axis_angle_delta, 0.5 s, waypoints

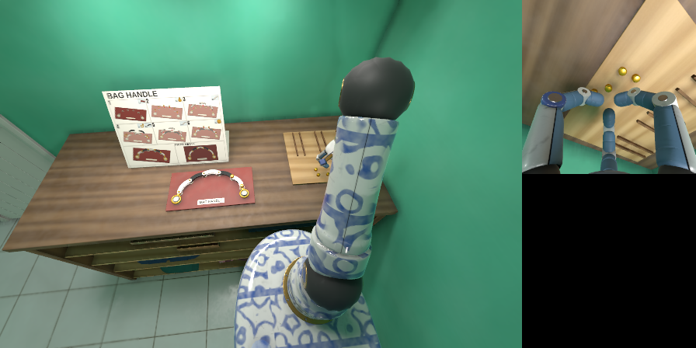R 460 -177 52, 0 0 -100, 100 8 0, 18, tips 0 -17 133, 14 8 132, -15 8 133. Base. Head -6 56. Camera 11 144 711, 56 -6 -82, -10 -99 0

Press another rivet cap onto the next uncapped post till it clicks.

position: 0.0 0.0 -0.7; rotation: 0.90 -0.08 -0.43 0.1; gripper: 1.7; thumb: 0.0 0.0 0.0; index: 0.0 0.0 0.0; middle: 0.0 0.0 0.0
base: 0.0 0.0 0.0
